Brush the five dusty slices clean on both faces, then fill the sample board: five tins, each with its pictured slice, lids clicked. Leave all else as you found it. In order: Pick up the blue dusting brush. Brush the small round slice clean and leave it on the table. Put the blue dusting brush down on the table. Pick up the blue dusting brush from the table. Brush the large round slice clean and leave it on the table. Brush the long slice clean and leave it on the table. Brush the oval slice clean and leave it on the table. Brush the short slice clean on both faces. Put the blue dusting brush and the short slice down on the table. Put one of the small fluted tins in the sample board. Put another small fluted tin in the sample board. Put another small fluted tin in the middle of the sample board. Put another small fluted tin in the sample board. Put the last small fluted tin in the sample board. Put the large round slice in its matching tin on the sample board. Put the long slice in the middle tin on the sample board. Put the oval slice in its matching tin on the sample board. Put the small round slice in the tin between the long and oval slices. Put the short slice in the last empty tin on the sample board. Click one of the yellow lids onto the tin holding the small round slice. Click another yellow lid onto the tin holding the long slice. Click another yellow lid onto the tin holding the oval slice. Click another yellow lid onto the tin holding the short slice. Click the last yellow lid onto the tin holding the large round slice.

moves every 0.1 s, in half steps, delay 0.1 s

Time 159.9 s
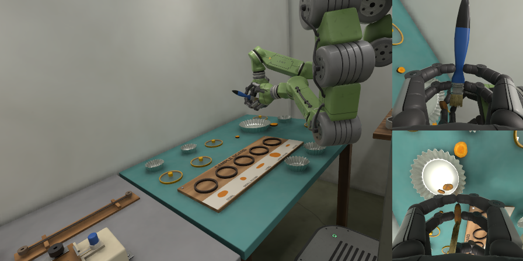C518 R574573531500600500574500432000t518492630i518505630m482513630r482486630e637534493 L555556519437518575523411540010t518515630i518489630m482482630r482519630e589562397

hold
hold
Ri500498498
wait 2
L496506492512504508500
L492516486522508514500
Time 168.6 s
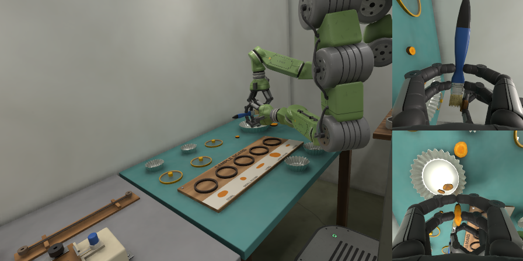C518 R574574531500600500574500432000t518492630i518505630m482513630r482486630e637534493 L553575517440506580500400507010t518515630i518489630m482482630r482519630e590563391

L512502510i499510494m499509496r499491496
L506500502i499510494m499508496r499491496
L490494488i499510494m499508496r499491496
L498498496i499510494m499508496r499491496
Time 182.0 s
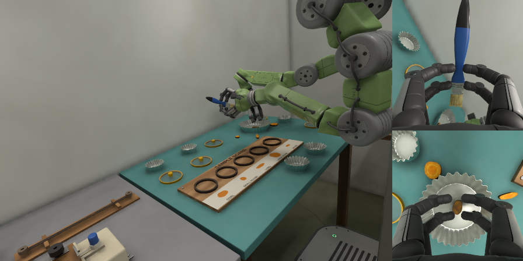C518 R573594543524596490462500407013t518484631i518513631m482513631r482487631e621537506 L522555496427518566517411543010t518515630i518489630m482482630r482519630e602558387

Rt500504500i500494500m500495500r500505500 Li498510494m498508496r498490496
Rt500505500i500494500m500495500r500505500 Li498510494m498508497r498490496
Rt500505500m500495500r500505500 Li498510494m498508497r498490496
R500498500500502502500t500505499 Li498510494m498508497r498490496
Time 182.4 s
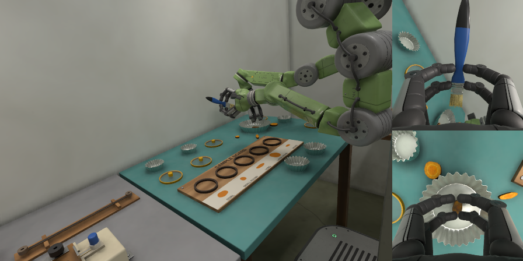C518 R573594543524596490462500407001t518489631i518506631m482507631r482493631e621537506 L522555496427518566517411543010t518515630i518489630m482482630r482519630e602558387

R492498496504508508500t500505499i500499499 Li498510494m498508496r498490496
R482498494508516516500t500502498i500496497m500495497r500505497 Li498510494m498508496r498490496
R478502492510520520500t500502498r500506497 Li498510494m498508496r498490496
R482510494510520518500i500495497m500495497 Li498510494m498508496r498490496
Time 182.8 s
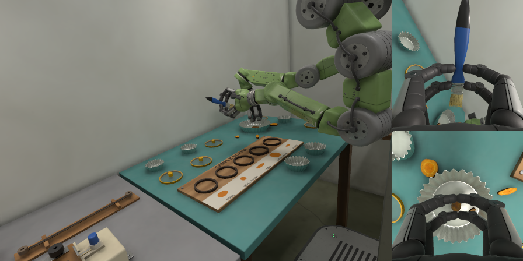C518 R571594542518598491457500410000t518493631i518506631m482506632r482494632e623540504 L522555496427518566517411543010t518515630i518489630m482482630r482519630e602558387

R490530494506512512500m500495497r500505497 Li498510494m498508497r498490496
R496544496 Li498510494m498508497r498490496
R500540500i500496498 Li498510494m498508497r498490496
R500526500r500504497 Li498510494m498508496r498490496
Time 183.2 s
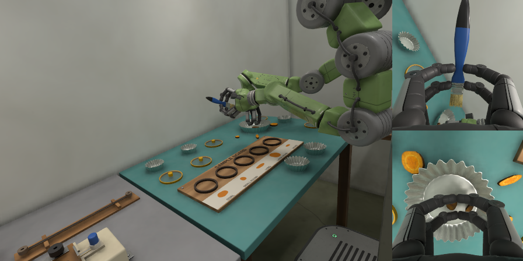C518 R568600541509599494449500414000t518492631i518505631m482506631r482494632e626546502 L522555496427518566517411543010t518515630i518489630m482482630r482519630e602558387

R502510500m500496497 Li498510494m498508496r498490496
Ri500497498 Li498510494m498508496r498490496
R512500498t500503498i500495497m500495497r500505497 Li498510494m498508496r498490496
R516500498i500494497m500493497r500506497 Li498510494m498508497r498490496
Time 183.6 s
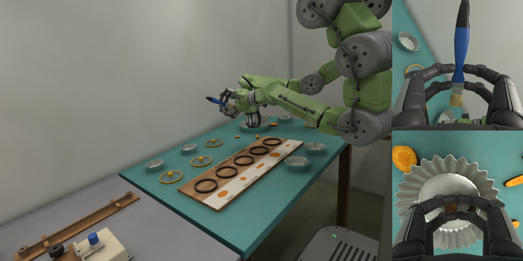C518 R567603541509599494449500414000t518492631i518505631m482506631r482494631e626547502 L522555496427518566517411543010t518515630i518489630m482482630r482519630e602558387

R514500498 Li498510494m498508497r498490496
L502498500i498510494m498508497r498490496
Rt500504498r500507497 Li498510494m498508496r498490496
Li498510494m498508496r498490496
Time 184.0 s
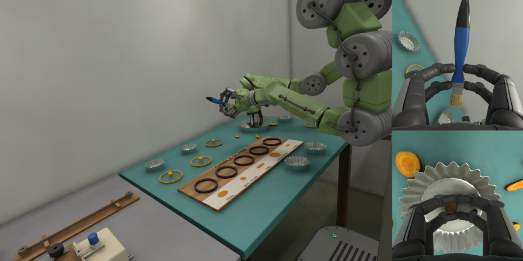C518 R570603541509599494449500414000t518492631i518504631m482506631r482494630e628548501 L522555496427518566517411543010t518515630i518489630m482482630r482519630e602558387

R502496498t500503498i500495497m500494497r500506497 Li498510494m498508496r498490496
R502476498t500498499i500501498m500500498r500499498 Li498510494m498508496r498490496
R502454500t500488500i500513500m500512500r500488500 Li498510494m498508497r498490496
R506444502498500496500t500483500i500521500m500519500r500480500 Li498510494m498508497r498490496
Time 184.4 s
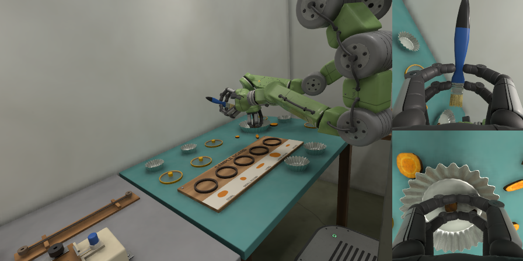C518 R570602541509599494449500414000t518492630i518504630m482506631r482494631e628547501 L522555496427518566517411543010t518515630i518489630m482482630r482519630e602558387

R514454502494498490500t500485501i500519501m500518501 Li498510494m498508497r498490496
R522478504490496484500m500511500 Li498510494m498508496r498490496
R526500504488494480500e482462518 Li498510494m498508496r498490496e500502502
R520508504492496484500e486470514 Li498510494m498508496r498490496
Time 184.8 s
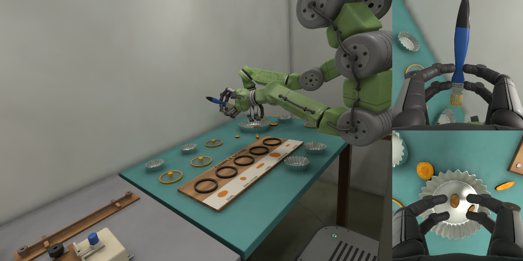C518 R572593542515598491450500413033t518475631i518524631m482524631r482476631e626542504 L522555496427518566517411543010t518515630i518489630m482482630r482519630e602558387

R512504502496498492500t500501500r500501500e492480506 Li498510494m498508496r498490496e500500500
Rr500501500 Li498510494m498508496r498490496
Ri500499500m500499500 Li498510494m498508497r498490496
Li498510494m498508497r498490496
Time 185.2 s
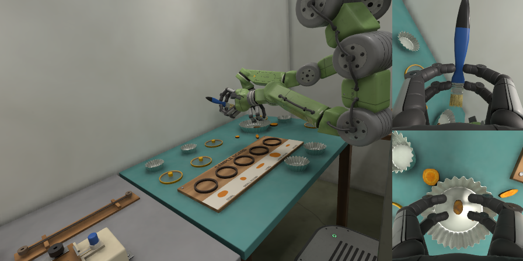C518 R575594542523597487452500412035t518475631i518526631m482526631r482475631e624537505 L522555496427518566517411543010t518515630i518489630m482482630r482519630e602558387

Li498510494m498508497r498490496
R500504500 Li498510494m498508496r498490496
R500528498 Li498510494m498508496r498490496
R502552498 Li498510494m498508496r498490496
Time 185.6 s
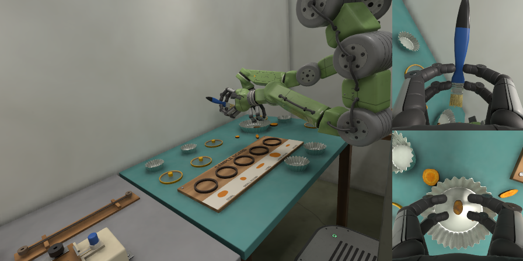C518 R575595542522597487452500412034t518475631i518525631m482525631r482475631e624537505 L522555496427518566517411543010t518515630i518489630m482482630r482519630e602558387

R502552498 Li498510494m498508496r498490496
R502534498502502500500 Li498510493m498508496r498490496
R502514498 Li498510494m498508497r498490496
R502504498 Li498510494m498508497r498490496
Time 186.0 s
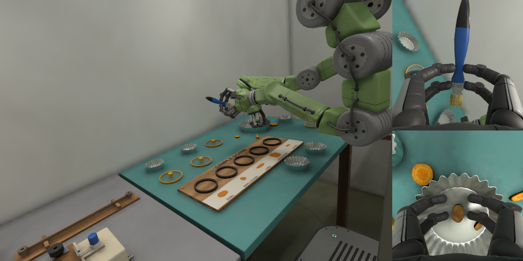C518 R575604542523597487452500413034t518475631i518525631m482525631r482475631e624542505 L522555496427518566517411543010t518515630i518489630m482482630r482519630e602558387

Rm500501500 Li498510494m498508497r498490496
Li498510494m498508496r498490496
Rt500502500i500497500m500498501r500503501 Li498510494m498508496r498490496
Rt500508500i500491500m500492501r500508501 Li498510494m498508496r498490496
Rt500501499i500499499m500499500r500501500 Li498510494m498508496r498490496
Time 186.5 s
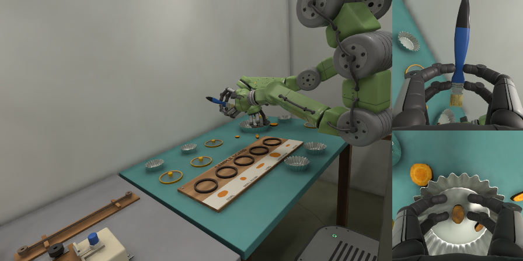C518 R575604542522597488451501413033t518475631i518524631m482524630r482476630e624542505 L522555496427518566517411543010t518515630i518489630m482482630r482519630e602558387

Rt500503498i500496498m500496498r500504498 Li498510494m498508497r498490496
Rt500504497i500493496m500493496r500507496 Li498510494m498508497r498490496
R502498500t500507497i500490496m500490496r500510496 Li498510494m498508497r498490496
Rm500492497 Li498510494m498508496r498490496
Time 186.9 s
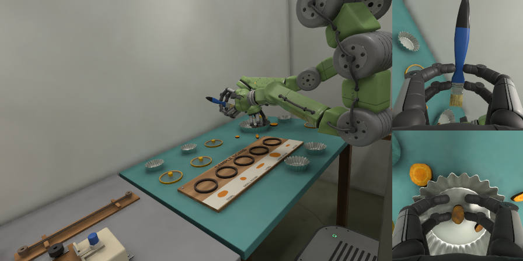C518 R575605542523597488451501413022t518481629i518518629m482519629r482481629e624542505 L522555496427518566517411543010t518515630i518489630m482482630r482519630e602558387

Rt500504499i500495498m500492497r500508497 Li498510494m498508496r498490496
R502498498t500502500 Li498510494m498508496r498490496
Ri500499500m500492497r500508497 Li498510494m498508496r498490496
Li498510494m498508497r498490496
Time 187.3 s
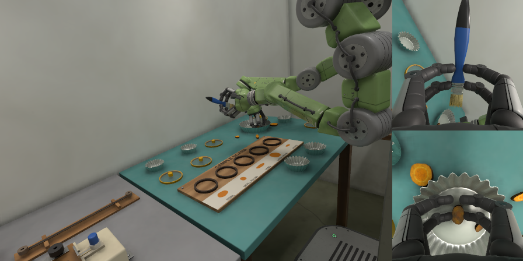C518 R575605542523597488451500413007t518487627i518510626m482518629r482482629e624542505 L522555496427518566517411543010t518515630i518489630m482482630r482519630e602558387

R502488500 Li498510494m498508497r498490496
R502472498m500492497 Li498510494m498508497r498490496
R502448498500498500500 Li498510494m498508496r498490496
R502430494500494500500 Li498510494m498508496r498490496
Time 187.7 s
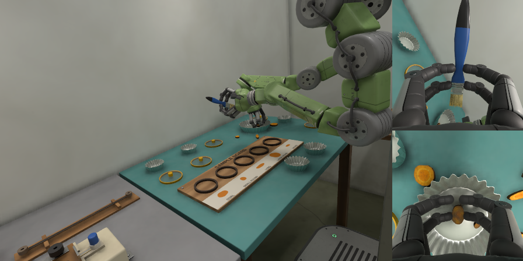C518 R575601542523597488451500413007t518487628i518510626m482518629r482483629e624541505 L522555496427518566517411543010t518515630i518489630m482482630r482519630e602558387

R500432490498470506500 Li498510494m498508496r498491496
R500448482496444512500 Li498510494m498508496r498490496
R500460478498428514500 Li498510494m498508496r498490496
R502464476498426514500 Li498510494m498508497r498490496
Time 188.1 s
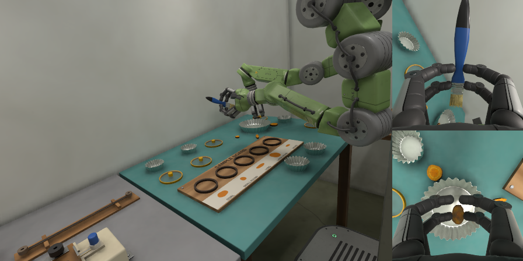C518 R575588540519598493477497403007t518487628i518510626m482518629r482483629e626536502 L522555496427518566517411543010t518515630i518489630m482482630r482519630e602558387

R502464476498428516500 Li498510494m498508497r498490496
R500464476496428516500 L508500502i498510494m498508497r498490496
R500464478496428514500 L534500522500504500500i498510494m498508496r498490496
R500464478498428514500 L561502543500506500500i498510494m498508496r498491496
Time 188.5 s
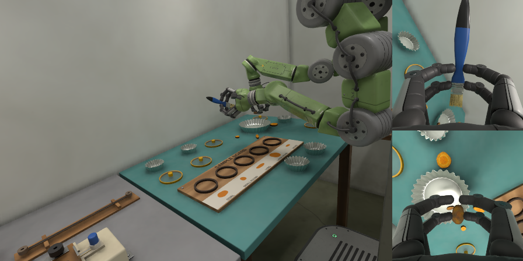C518 R575581535510599499530496405007t518487628i518510626m482518629r482483629e632534497 L524555497428518566517411543010t518515630i518489630m482482630r482519630e602558387

R500464478498426516500 L577502555502508500500i498510494m498508496r498491496
R502468478496432514500 L579502557502510500500i498510494m498508496r498490496
R502478486498456508500 L579502557500510500500i498510494m498508497r498490496
L579502555500510500500i498510494m498508497r498490496
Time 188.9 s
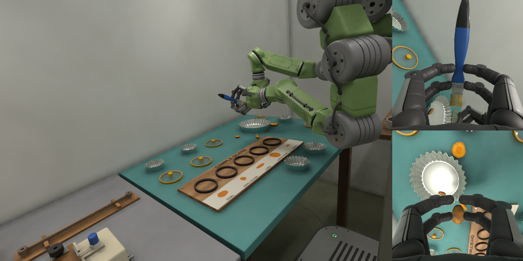C518 R574574531500600500572500430007t518487628i518510626m482518629r482483629e637532493 L539555508432517571520411541010t518515630i518489630m482482630r482519630e594560389

L579502555500510500500i498510494m498508497r498490496
L575502551500510500500i498510494m498508496r498491496
Re504484498 L550500533i498510494m498508496r498491496e494506524
L520498510500504500500i498510494m498508496r498490496
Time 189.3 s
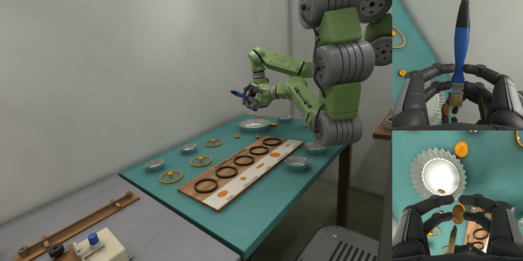C518 R574574531500600500574500433007t518487628i518510626m482518629r482483629e638532492 L555556519436517575523411540010t518515630i518489630m482482630r482519630e589562397

Li498510494m498508496r498490496
Li498510494m498508496r498490496
Li498510494m498508497r498490496
L500500500i498510494m498508497r498490496
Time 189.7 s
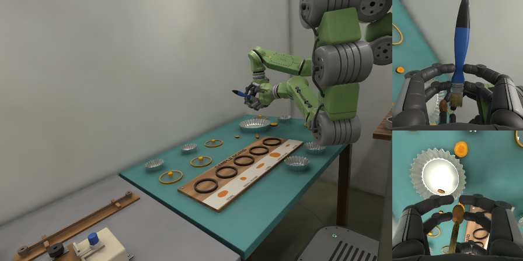C518 R574574531500600500574500432007t518487628i518510626m482518629r482483629e638530492 L555556520437517575523411540010t518515630i518489630m482482630r482519630e589562398

Li498510494m498508497r498490496
Li498510494m498508496r498491496
Li498510494m498508496r498491496
Li498510494m498508496r498491496
Li498510494m498508496r498490496
L498502496506502504500i498510493m498508496r498490496
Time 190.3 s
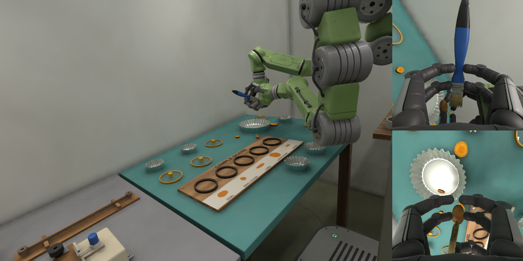C518 R574574531500600500574500432007t518487628i518510626m482518629r482483629e638530492 L555556520437517575523411540010t518515630i518489630m482482630r482519630e589562398

L492508492516508510500i498510493m498508496r498490496
L496514492518512512500i498510494m498508497r498490496
L510514500512508508500i498510494m498508497r498490496
L520512508i498510494m498508497r498490496
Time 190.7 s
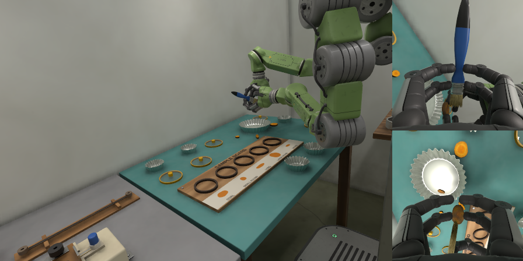C518 R574574531500600500574500432007t518487628i518510626m482518629r482483629e638530492 L554557519440508579529410531010t518515630i518489630m482482630r482519630e589562393

L524510514i498510494m498508496r498490496
L516508510i498510494m498508496r498491496
L500500498i498510494m498508496r498491496
L484494486i498510494m498508497r498490496
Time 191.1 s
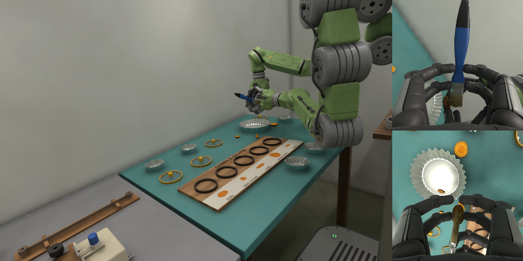C518 R574574531500600500574500432007t518487628i518510626m482518629r482483629e638530492 L558560522440505580531409529010t518515630i518489630m482482630r482519630e589563395

L478490482i498510494m498508497r498490496
L486494486i498510494m498508497r498490496
L504500500i498510494m498508496r498490496
L518504512i498510494m498508496r498490496
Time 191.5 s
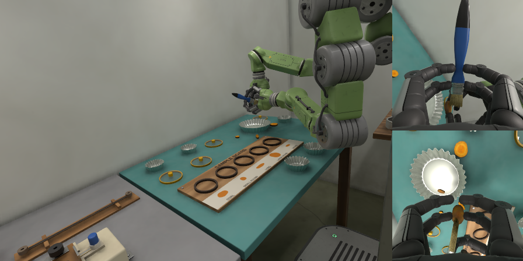C518 R574574531500600500574500432007t518487628i518510626m482518629r482482629e638530492 L555559519440506580531409529010t518515630i518489630m482482630r482519630e589562392

L524506516i498510494m498508496r498490496
L518504510i498510494m498508497r498490496
L500498496i498510494m498508497r498490496
L484494486i498510494m498508497r498490496
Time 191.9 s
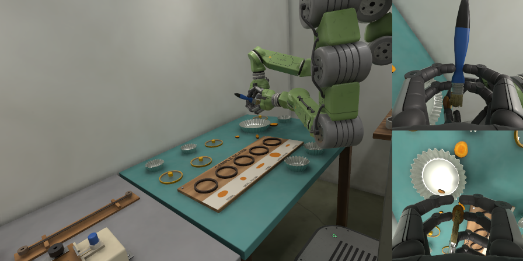C518 R574574531500600500574500432007t518487628i518510626m482518629r482483629e638530492 L558560522440505580531409529010t518515630i518489630m482482630r482519630e589563395

L478490482i498510494m498508496r498490496
L486494488i498510494m498508496r498490496
L504500500i498510494m498508496r498490496
L518504510i498510494m498508497r498490496
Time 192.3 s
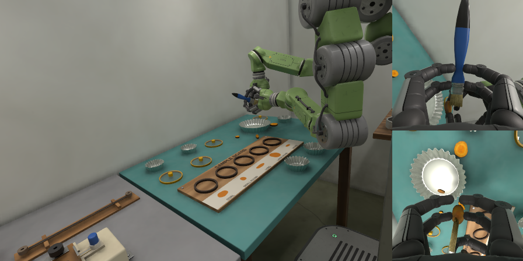C518 R574574531500600500574500432007t518487628i518510626m482518629r482482629e638530492 L555559519440506580531409529010t518515630i518489630m482482630r482519630e589562392

L524506516i498510494m498508497r498490496
L518504510i498510494m497508497r498490496
L500498496i498510494m497508496r497490496
L484494486i498510494m497508496r497490496
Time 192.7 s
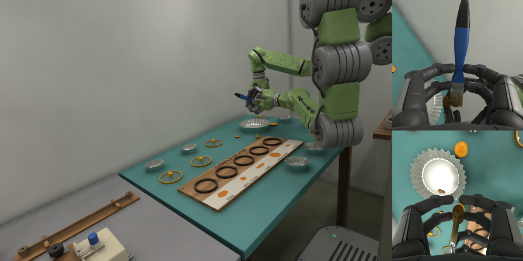C518 R574574531500600500574500432007t518487628i518510626m482518629r482482629e638530492 L558560522440505580531409529010t518515630i518489630m482482630r482519630e589563395

L478490482i498510494m497508496r497490496
L486494488i498510494m497508497r497490496
L504500500i498510494m497508497r497490496
L518504512i498510494m497508497r497490496
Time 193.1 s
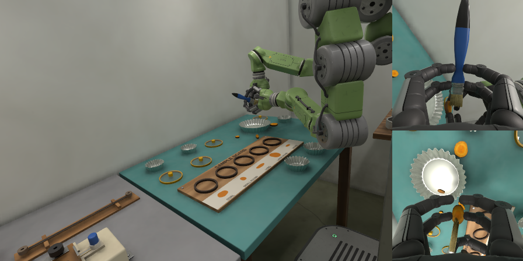C518 R574574531500600500574500432007t518487628i518510626m482518629r482482629e638530492 L555559519440506580531409529010t518515630i518489630m482482630r482519630e589562392

L524506516i498510494m497508496r497490496
L518504510i498510494m497508496r497490496
L500498496i498510494m497508496r497490496
L484494486i498510494m497508496r497490496
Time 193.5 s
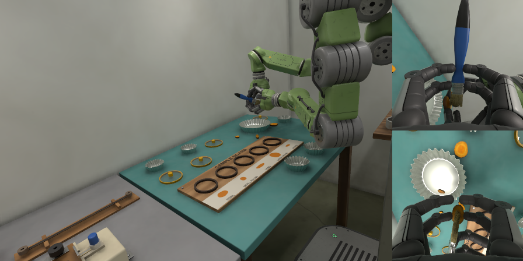C518 R574574531500600500574500432007t518487628i518510626m482518629r482482629e638530492 L558560522440505580531409529010t518515630i518489630m482482630r482519630e589563395

L478490482i498510494m497508496r497490495
L486492488i498510494m497508496r497490495
L504500500i498510494m497508496r497490495
L518506510i498510494m497508496r497490496
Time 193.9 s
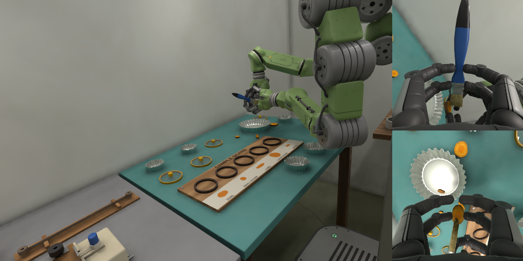C518 R574574531500600500574500432007t518487628i518510626m482518629r482482629e638530492 L555559519440506580531409529010t518515630i518489630m482482630r482519630e589562392

L524508516i498510494m497508496r497490496
L518504510i498510494m497508497r497490496
L500496496i497510494m497508497r497490496
L484492486i497510494m497508497r497490496
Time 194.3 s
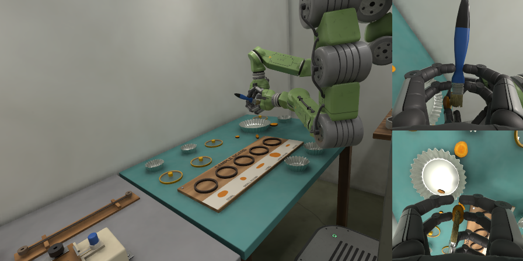C518 R574574531500600500574500432007t518487628i518510626m482518629r482483629e638530492 L558560522440505580531409529010t518515630i518489630m482482630r482519630e589563395

L478490482i497510494m497508496r497490496
L482488488496496498500i497510494m497508496r497490496
L496482502486490490500i497510494m497508496r497490496
L508480510482490488500i497510494m497508496r497490496
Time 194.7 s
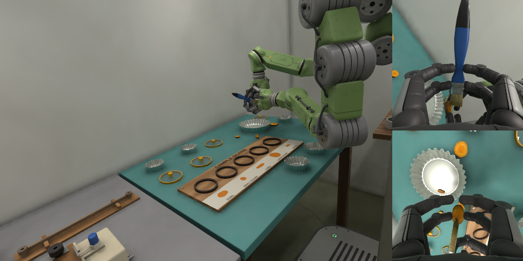C518 R574574531500600500574500432007t518487628i518510626m482518629r482483629e638530492 L554558519440507579530410530010t518515630i518489630m482482630r482519630e589562393

L512488508486494492500i497510494m497508496r497490495
Li497510494m497508496r497490495
Li497510494m497508496r497490495
Li497510494m497508496r497490496
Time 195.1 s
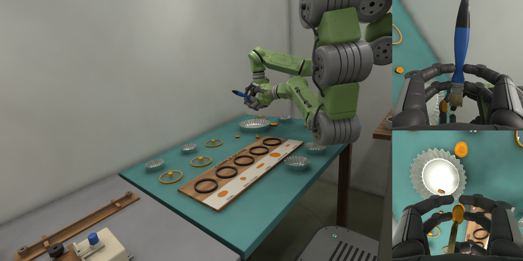C518 R574574531500600500574500432007t518487628i518510626m482518629r482483629e638530492 L555556521437518575523411540010t518515630i518489630m482482630r482519630e589562398

L490506490510502498500i497510494m497508496r497490496
L468526472526506498500i497510494m497508497r497490496
L458554459538508488500i497510494m497508497r497490496
L470580464540504470500i497510494m497508497r497490496
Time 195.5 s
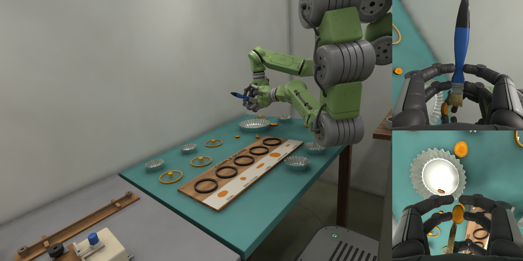C518 R574574531500600500574500432007t518487628i518510626m482518629r482483629e638530492 L552558518438512577523408532010t518515630i518489630m482482630r482519630e590562393

L490586482534500462500i497510494m497508496r497490496
L512566502522498470500i497510494m497508496r497490496
L526538516512498482500i497510494m497508496r497490496
L532516520i497510494m497508496r497490495
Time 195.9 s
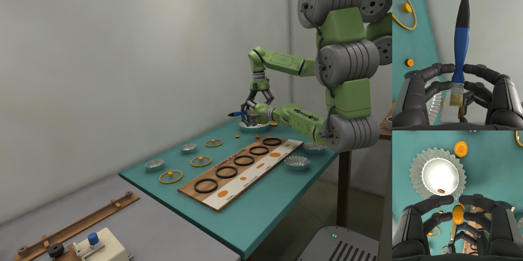C518 R574574531500600500574500432007t518487628i518510626m482518629r482483629e638530492 L549574514441506580503400509010t518515630i518489630m482482630r482519630e592562388

L530502518i497510494m497508496r497490496
Rt500503500i500497500m500490497r500510497 L528498516i497510494m497508496r497490496
Rt500504500i500495500m500492498 L518498510i497510494m497508496r497490496
Ri500496500m500496500r500504500 L498494498i497510494m497508496r497490495
